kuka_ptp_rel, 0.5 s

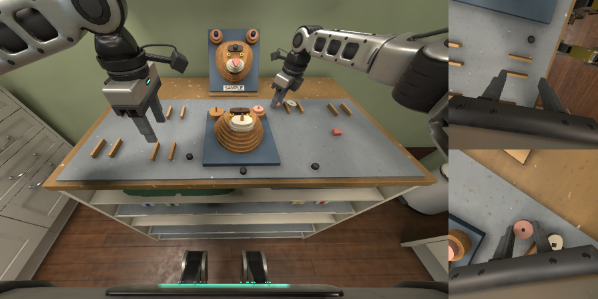R joints 95 22 -105 45 107 -76 -25, 628 -201 26, 10 11 -99, 72 -70 0, 32. L joints 94 45 -77 115 100 -103 -19, 380 160 119, 0 0 -100, -100 1 0, 58. Torso joints 343. Base. Head 0 50. Camera 117 0 351, 64 0 -77, 0 -100 0

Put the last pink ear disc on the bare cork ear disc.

R: PTP_REL {A1 5.51, A2 -1.27, A3 -1.49, A4 9.78, A5 0.72, A6 -0.58, A7 14.18}
R: GRIP(22.3)
L: PTP_REL {A1 -0.03, A2 0.05, A3 0.00, A4 0.01, A5 -0.02, A6 0.03, A7 -0.05}
